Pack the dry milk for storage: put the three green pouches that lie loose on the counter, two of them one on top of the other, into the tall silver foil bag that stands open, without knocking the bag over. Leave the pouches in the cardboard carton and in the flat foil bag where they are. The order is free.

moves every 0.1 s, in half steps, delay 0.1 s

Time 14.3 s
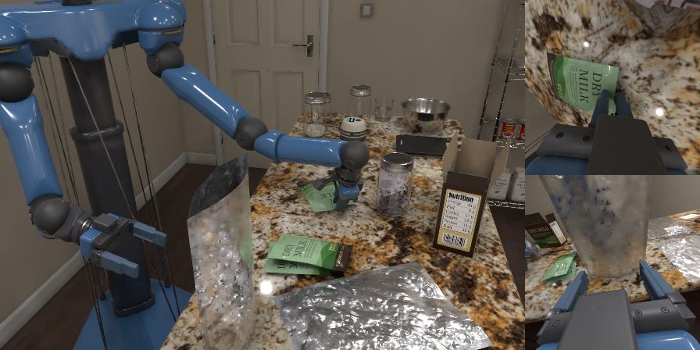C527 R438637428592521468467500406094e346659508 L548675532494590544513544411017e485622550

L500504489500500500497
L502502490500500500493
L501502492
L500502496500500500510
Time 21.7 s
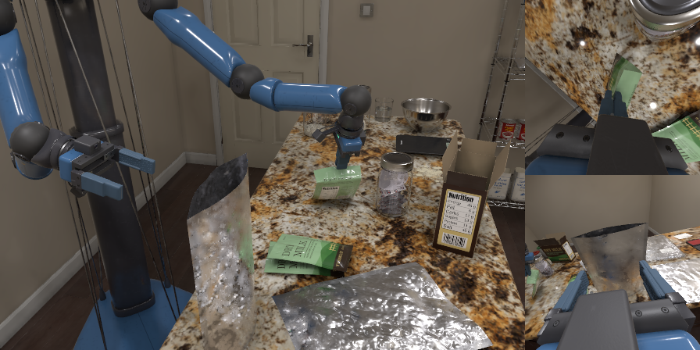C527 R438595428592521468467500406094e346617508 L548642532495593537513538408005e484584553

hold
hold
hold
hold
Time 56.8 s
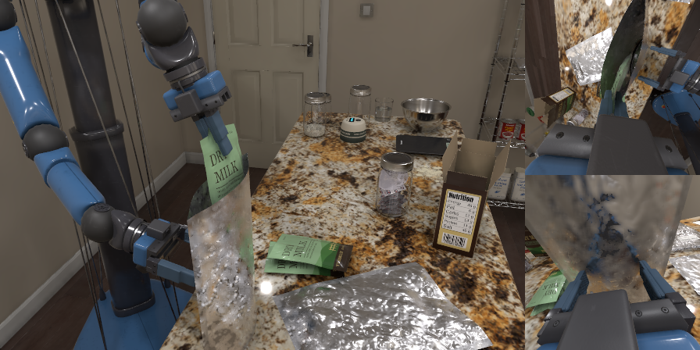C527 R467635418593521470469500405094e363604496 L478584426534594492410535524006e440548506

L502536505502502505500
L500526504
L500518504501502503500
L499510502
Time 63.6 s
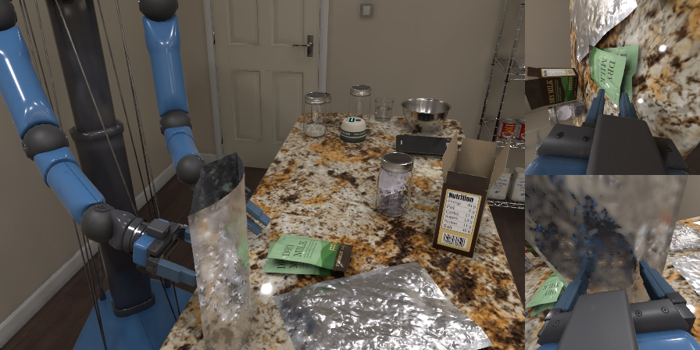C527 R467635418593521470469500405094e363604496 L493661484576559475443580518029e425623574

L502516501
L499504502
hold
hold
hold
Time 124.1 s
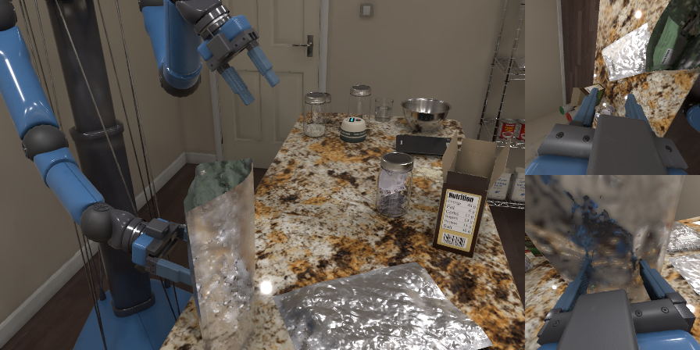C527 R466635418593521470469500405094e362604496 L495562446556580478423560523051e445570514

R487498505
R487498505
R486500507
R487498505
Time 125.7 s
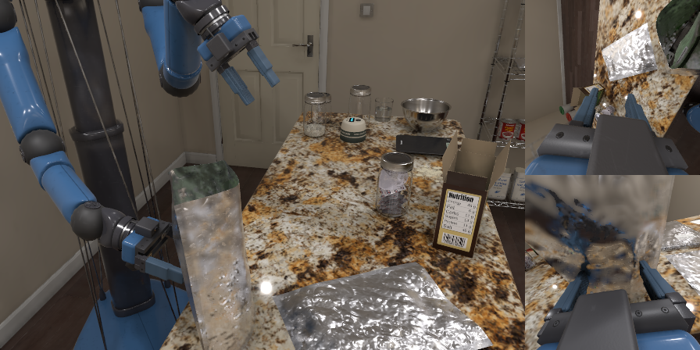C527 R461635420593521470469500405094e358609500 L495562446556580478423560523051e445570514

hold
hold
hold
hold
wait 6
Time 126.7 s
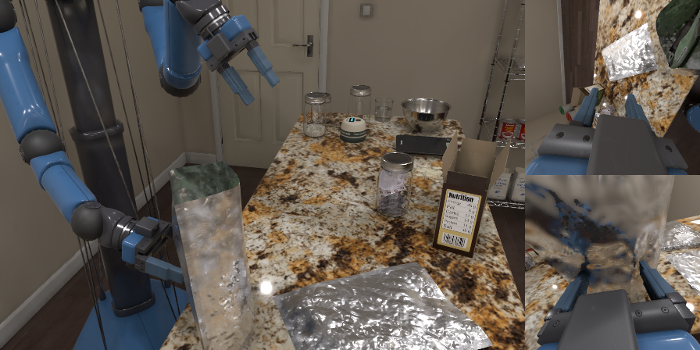C527 R461635420593521470469500405094e358609500 L495562446556580478423560523051e445570514

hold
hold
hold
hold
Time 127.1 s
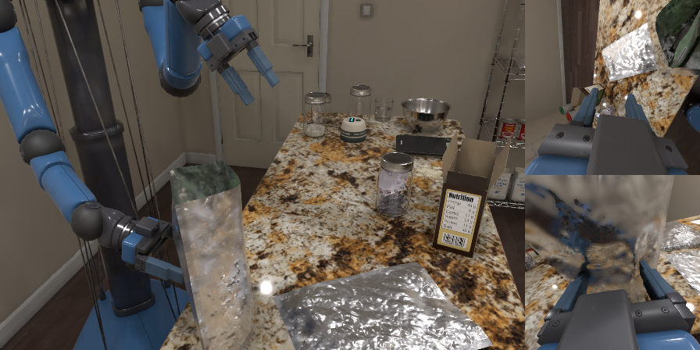C527 R461635420593521470469500405094e358609500 L495562446556580478423560523051e445570514

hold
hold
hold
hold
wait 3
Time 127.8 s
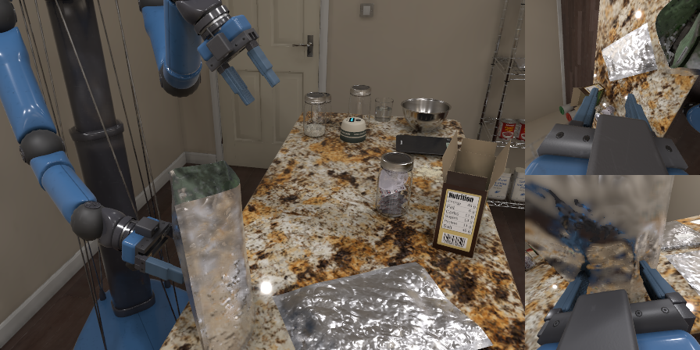C527 R461635420593521470469500405094e358609500 L495562446556580478423560523051e445570514

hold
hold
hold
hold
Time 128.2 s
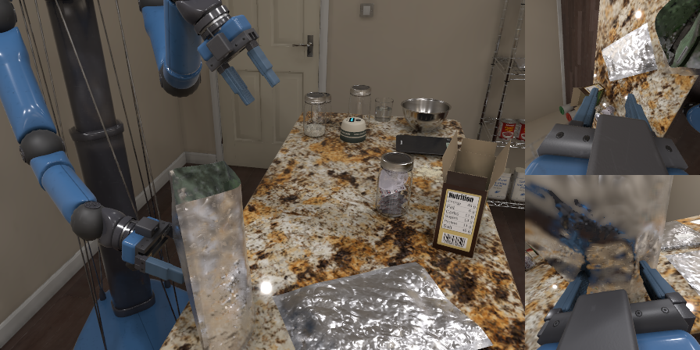C527 R461635420593521470469500405094e358609500 L495562446556580478423560523051e445570514

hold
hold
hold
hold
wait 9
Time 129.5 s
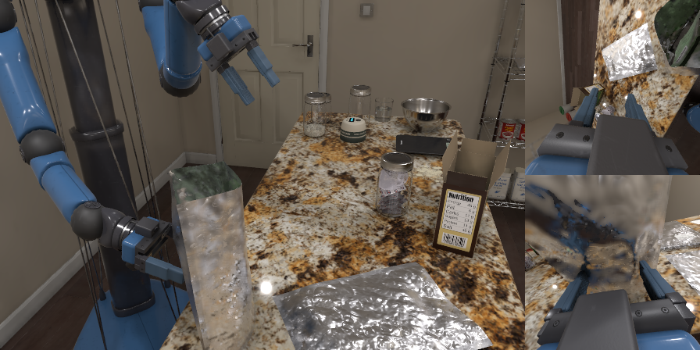C527 R461635420593521470469500405094e358609500 L495562446556580478423560523051e445570514

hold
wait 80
L500500500500502500500
L497502497503506499500
L497504492505510498504
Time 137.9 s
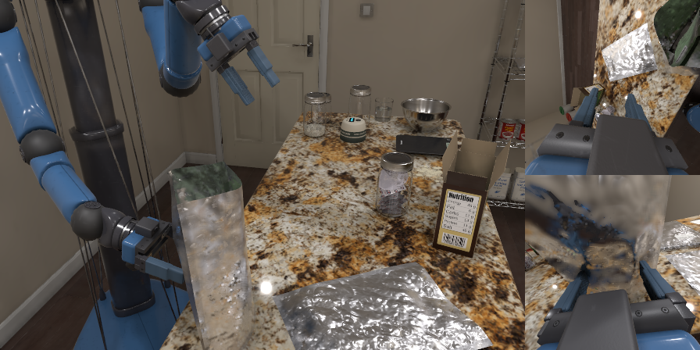C527 R461635420593521470469500405094e358609500 L495562445556580478424560524051e445570514

L494506484510518496500
L492510477513524495508
L491512475514528493500
L491512475516530494504
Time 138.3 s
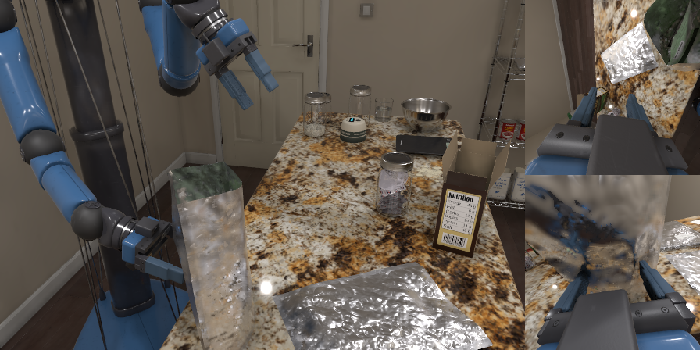C527 R461635420593521470469500405094e358609500 L494564442555580476429560538059e444569513

L491512475516530494500
L491512475516530494504
L491512475516530494500
L491510475514530493504
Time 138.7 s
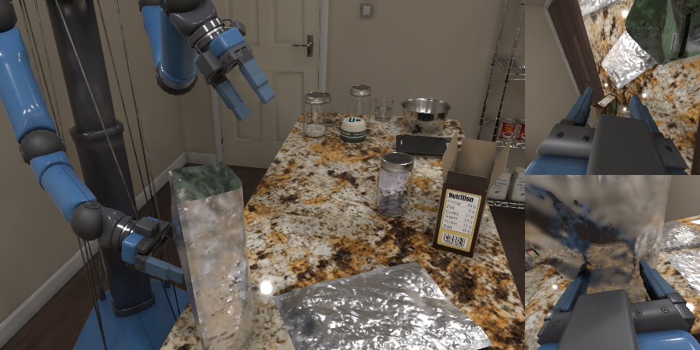C527 R461635420593521470469500405094e358609500 L492567436553580474444557560067e443568513

L489512474516530494500
L489512474516530494504
L491512475516530494500
L491512475515530495503
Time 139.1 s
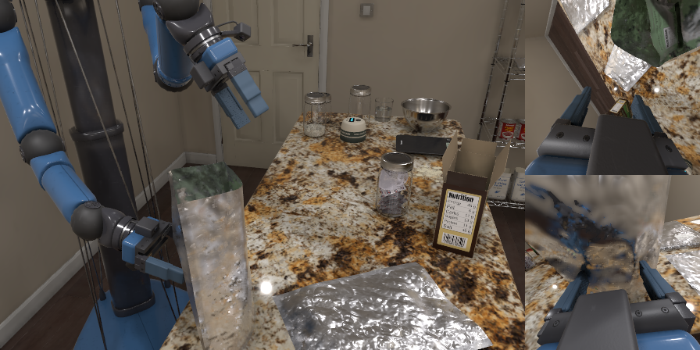C527 R461635420593521470469500405094e358609500 L490570430551581472462551577075e442566511

L489512474513530495500
L490512476514530493504
L490512476516530494500
L491510475516530494504
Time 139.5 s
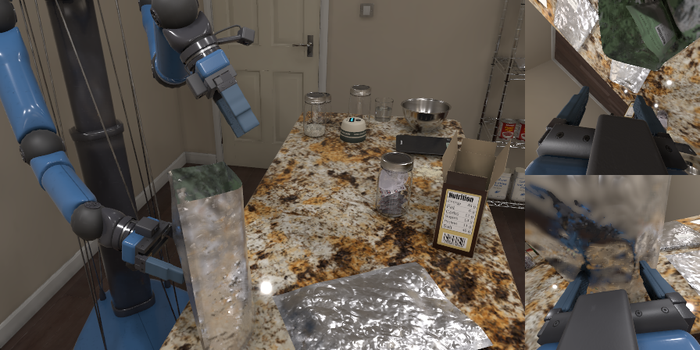C527 R461635420593521470469500405094e358609500 L488573425548582470484542589082e442563510

L489512474516530494500
L490512476516530494504
L490512476514530493500
L491512475513528495503
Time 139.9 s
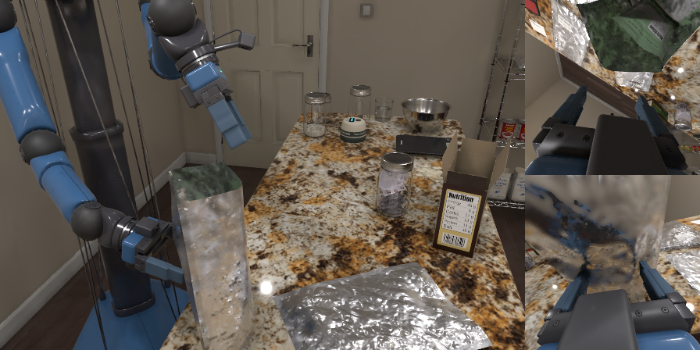C527 R461635420593521470469500405094e358609500 L486576419545584470507530595090e441557508

L492510477513526495500
L492508482513524495500
L493506486510516498500
L495502491505510498500
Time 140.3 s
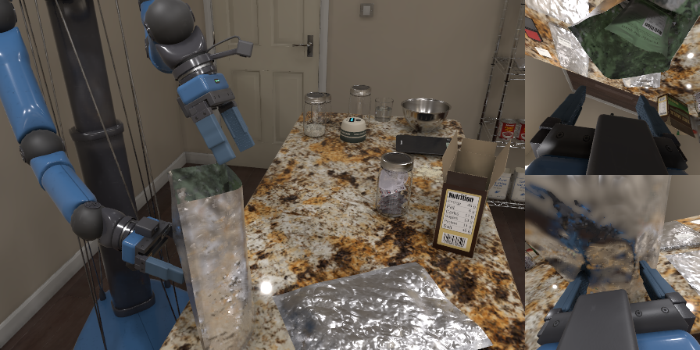C527 R461635420593521470469500405094e358609500 L484578414543585470528520594093e441550506

hold
hold
hold
hold
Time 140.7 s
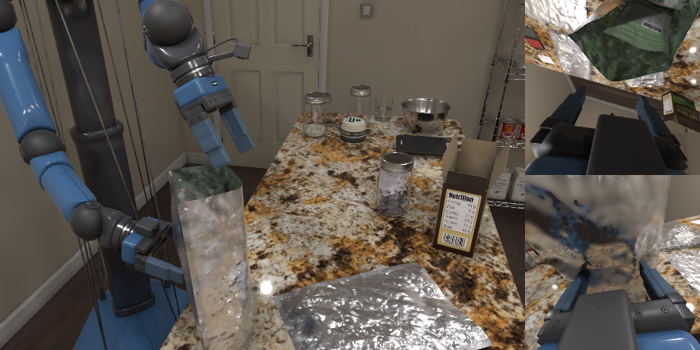C527 R461635420593521470469500405094e358609500 L484579413542585470532517593093e441547506

L500500500
hold
hold
hold
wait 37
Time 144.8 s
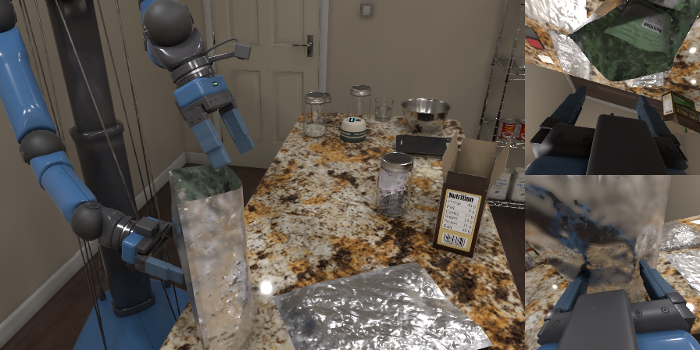C527 R461635420593521470469500405094e358609500 L484579412542585470532517593093e441547506

hold
hold
hold
hold
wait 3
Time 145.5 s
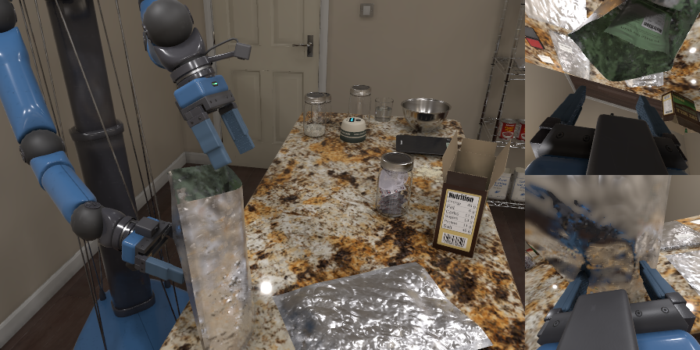C527 R461635420593521470469500405094e358609500 L484579412542585470532517593093e441547506

hold
hold
hold
hold
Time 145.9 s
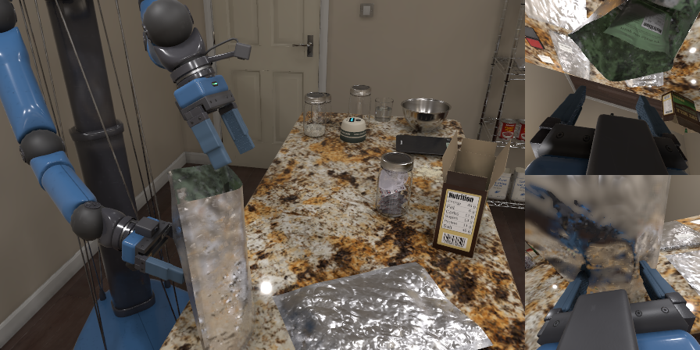C527 R461635420593521470469500405094e358609500 L484579412542585470532517593093e441547506

hold
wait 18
L493500501
L485500500
L471502501
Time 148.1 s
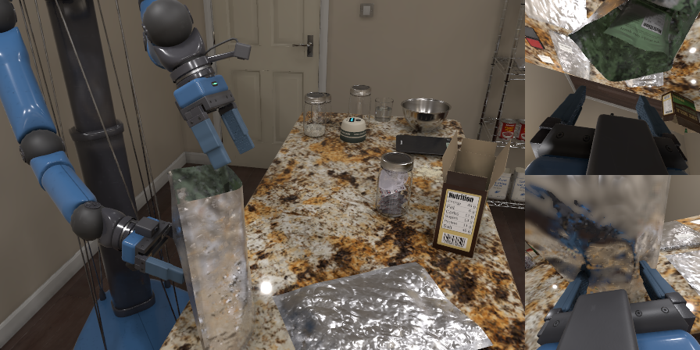C527 R461635420593521470469500405094e358609500 L483579413542585470532517593093e440547506

L462502502
L461504501
L465502501498500499500
L476502501
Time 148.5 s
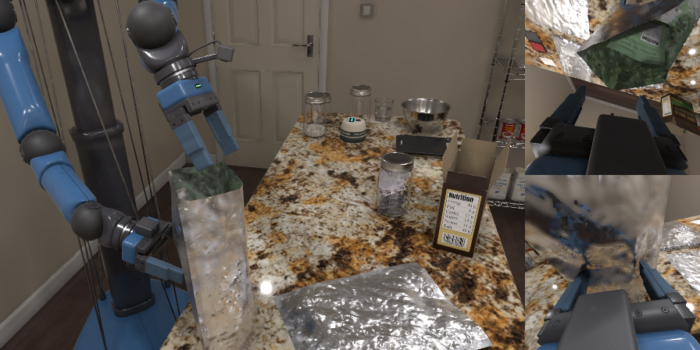C527 R461635420593521470469500405094e358609500 L476579412542585470532517593093e437551506

L485502500
hold
hold
hold
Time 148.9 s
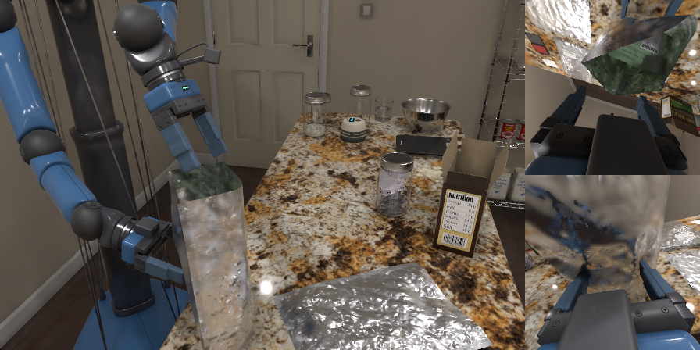C527 R461635420593521470469500405094e358609500 L472580412542585469532518593093e434554506

hold
hold
hold
hold
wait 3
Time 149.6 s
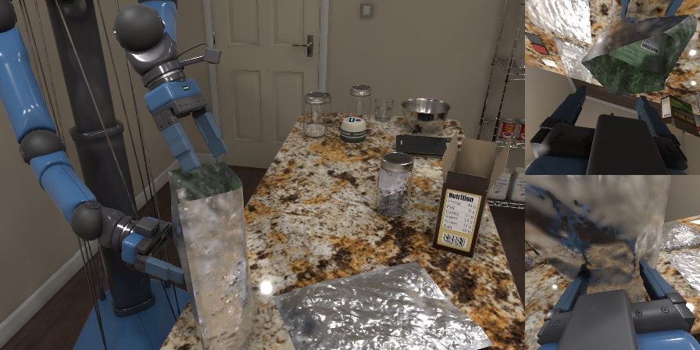C527 R461635420593521470469500405094e358609500 L472580412542585469532518593093e435554506

hold
hold
hold
hold
hold
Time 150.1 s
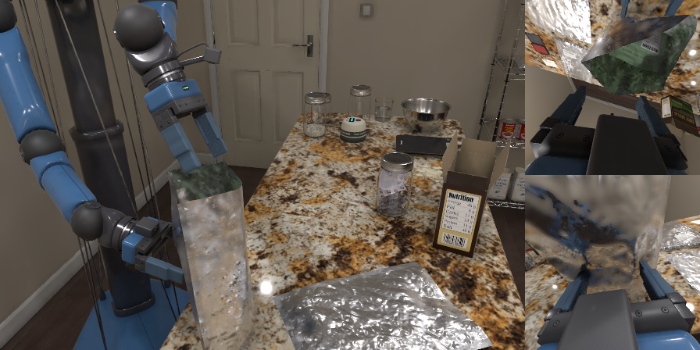C527 R461635420593521470469500405094e358609500 L472580412542585469532518593093e435554506

hold
hold
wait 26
L501504503500500500490
L502510505500500500465
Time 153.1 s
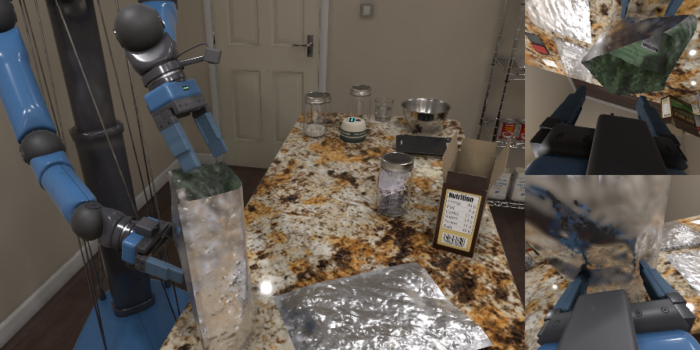C527 R461635420593521470469500405094e358609500 L472580412542585469532518593093e435554506

L503518508498500499500
L505526509496498498460
L508532508498498499460
L508532506498500499468
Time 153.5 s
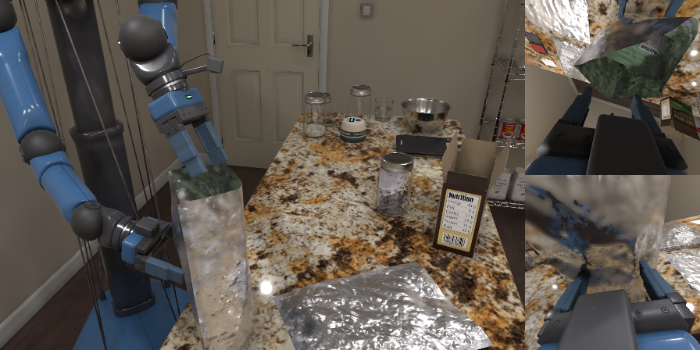C527 R461635420593521470469500405094e358609500 L473585414543584468532519593065e435559507

L508530501496500498500
R503498499 L508532501
R507498499 L509530499496500500500
R510500498 L510528498
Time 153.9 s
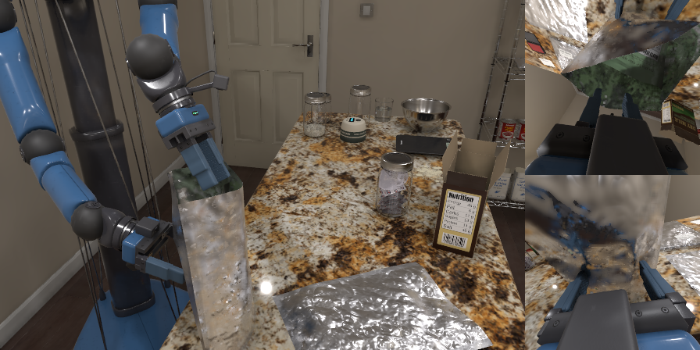C527 R462635420593521470469500405094e358608499 L475592414544584467532521593040e435564509

R510500498 L510522498498500499500
R510498498 L510516498498500499500
R509500499 L510510498
R510500498 L510504498
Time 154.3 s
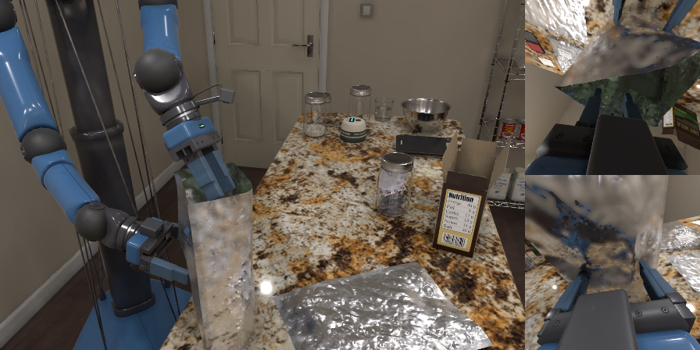C527 R464635419593521470469500405094e360607498 L477597413544583465532522592040e436567510

R510498498 L510500498
R510498498 L510500498
R510500498500502500500 L510500496
R510500498 L510498496
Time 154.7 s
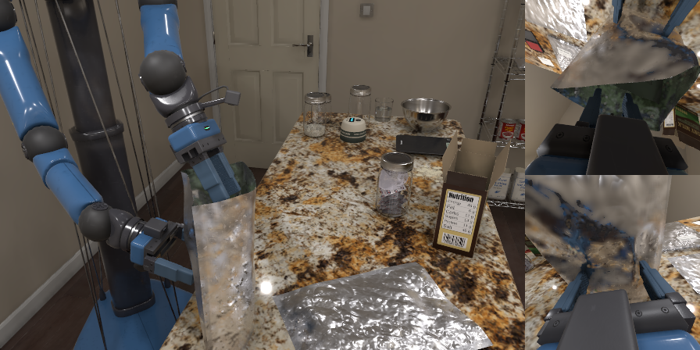C527 R466635418593521470469500405094e362605497 L480597413544583465532522592040e437565510

R510500498 L510498498
R512500498 L507500499
R509500499 L504500500
R507498499 L504500500
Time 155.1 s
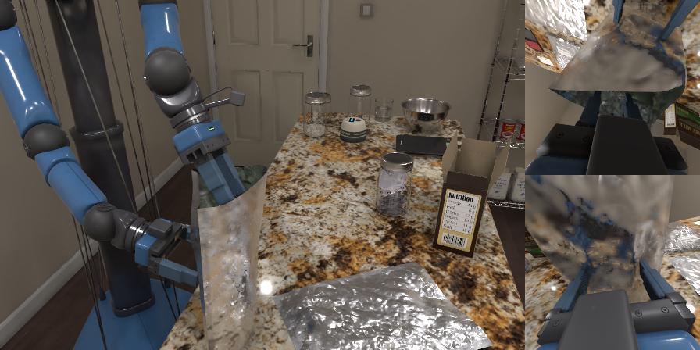C527 R468635418593521469468500405094e364603496 L481597412544583465532522592040e438563509

R505498498
R504498500 L500498500
hold
hold
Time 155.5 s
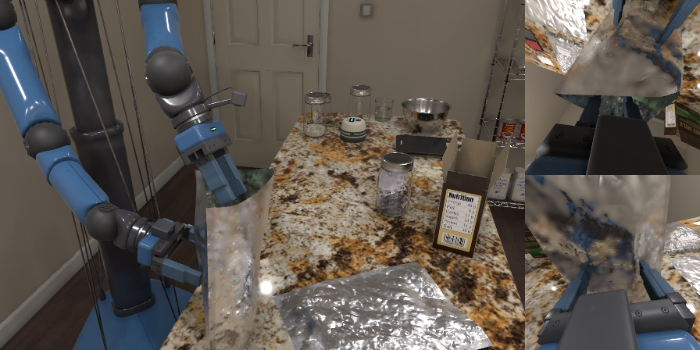C527 R469635418593521469468500405094e365602495 L482597412544583465532522592040e439563509

hold
hold
hold
hold
